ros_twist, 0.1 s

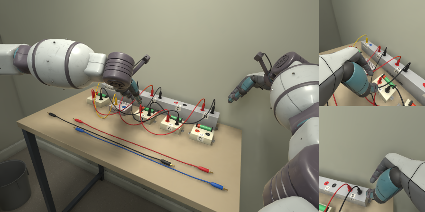R 1039 -358 178, -3 52 -85, 100 -1 -4, 9, tips 21 37 153, 23 79 155, 9 55 92. L 864 18 133, 50 -28 -82, -41 -91 6, 13, tips 22 -37 153, 22 -86 156, 8 -55 93. Base. Camera 260 -315 483, 83 30 -48, 39 -91 11

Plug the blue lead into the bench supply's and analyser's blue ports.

right_twist: {linear: {x: -0.194, y: 0.001, z: 0.031}, angular: {x: -0.78, y: -0.03, z: -0.06}}
right_gripper: {position: 0.010}
right_thumb: {thumb_x: 0.000, thumb_y: 0.000, thumb_z: 0.000}
right_index: {index_x: 0.000, index_y: 0.000, index_z: 0.000}
right_middle: {middle_x: 0.000, middle_y: 0.000, middle_z: 0.000}
left_twist: {linear: {x: -0.120, y: 0.116, z: 0.120}, angular: {x: 0.66, y: 0.40, z: -0.50}}
left_gripper: {position: 0.010}
left_thumb: {thumb_x: 0.000, thumb_y: 0.000, thumb_z: 0.000}
left_index: {index_x: 0.000, index_y: 0.011, index_z: 0.000}
left_middle: {middle_x: 0.000, middle_y: 0.000, middle_z: 0.000}
cmd_vel: {linear: {x: 0.000, y: 0.000}, angular: {z: 0.00}}
